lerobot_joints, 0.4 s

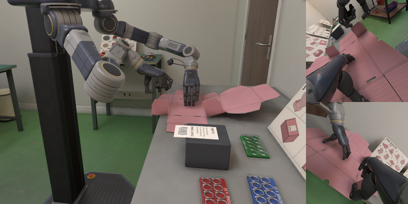R joints 37 58 -106 129 6 -96 82, 388 -62 881, 21 0 -98, 97 9 21, 28, tips 17 17 107, 16 77 108, 6 44 74, -10 40 66, -21 39 59. L joints 37 71 -95 74 105 -58 -62, 499 82 806, 2 0 -100, -1 100 0, 96, tips 15 23 116, 21 -117 117, 5 -118 114, -12 -119 114, -28 -116 94. Torso joints 534. Base. Camera 509 -1001 1158, -15 94 -32, 99 16 -1
{"right_j1.pos": 36.9, "right_j2.pos": 58.3, "right_j3.pos": -105.8, "right_j4.pos": 129.4, "right_j5.pos": 6.4, "right_j6.pos": -95.8, "right_j7.pos": 82.0, "right_grip.pos": 29, "right_thumb_x.pos": 16.5, "right_thumb_y.pos": 17.2, "right_thumb_z.pos": 106.5, "right_index_x.pos": 16.4, "right_index_y.pos": 76.7, "right_index_z.pos": 107.8, "right_middle_x.pos": 6.0, "right_middle_y.pos": 43.6, "right_middle_z.pos": 74.1, "right_ring_x.pos": -10.1, "right_ring_y.pos": 40.0, "right_ring_z.pos": 65.9, "right_little_x.pos": -21.5, "right_little_y.pos": 38.8, "right_little_z.pos": 59.3, "left_j1.pos": 37.2, "left_j2.pos": 70.9, "left_j3.pos": -95.2, "left_j4.pos": 74.1, "left_j5.pos": 105.3, "left_j6.pos": -58.2, "left_j7.pos": -62.5, "left_grip.pos": 100, "left_thumb_x.pos": 14.7, "left_thumb_y.pos": 23.2, "left_thumb_z.pos": 116.3, "left_index_x.pos": 20.8, "left_index_y.pos": -117.5, "left_index_z.pos": 116.6, "left_middle_x.pos": 4.7, "left_middle_y.pos": -118.2, "left_middle_z.pos": 114.4, "left_ring_x.pos": -12.4, "left_ring_y.pos": -119.1, "left_ring_z.pos": 114.1, "left_little_x.pos": -28.3, "left_little_y.pos": -115.8, "left_little_z.pos": 93.5, "t1.pos": 533.8, "forward.pos": 0.0, "left.pos": 0.0, "turn_left.pos": 0.0}

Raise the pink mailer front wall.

{"right_j1.pos": 26.9, "right_j2.pos": 49.7, "right_j3.pos": -110.8, "right_j4.pos": 119.9, "right_j5.pos": -3.8, "right_j6.pos": -99.9, "right_j7.pos": 91.8, "right_grip.pos": 30, "right_thumb_x.pos": 16.4, "right_thumb_y.pos": 16.7, "right_thumb_z.pos": 106.5, "right_index_x.pos": 15.4, "right_index_y.pos": 77.8, "right_index_z.pos": 107.8, "right_middle_x.pos": 6.0, "right_middle_y.pos": 43.7, "right_middle_z.pos": 74.1, "right_ring_x.pos": -10.1, "right_ring_y.pos": 40.0, "right_ring_z.pos": 65.7, "right_little_x.pos": -21.2, "right_little_y.pos": 38.8, "right_little_z.pos": 59.4, "left_j1.pos": 35.9, "left_j2.pos": 69.6, "left_j3.pos": -96.7, "left_j4.pos": 71.9, "left_j5.pos": 104.4, "left_j6.pos": -58.0, "left_j7.pos": -63.3, "left_grip.pos": 100, "left_thumb_x.pos": 15.0, "left_thumb_y.pos": 7.6, "left_thumb_z.pos": 122.3, "left_index_x.pos": 20.9, "left_index_y.pos": -109.4, "left_index_z.pos": 119.9, "left_middle_x.pos": 3.8, "left_middle_y.pos": -118.1, "left_middle_z.pos": 116.6, "left_ring_x.pos": -12.5, "left_ring_y.pos": -119.6, "left_ring_z.pos": 113.9, "left_little_x.pos": -28.8, "left_little_y.pos": -116.7, "left_little_z.pos": 92.7, "t1.pos": 532.5, "forward.pos": 0.0, "left.pos": 0.0, "turn_left.pos": 0.0}
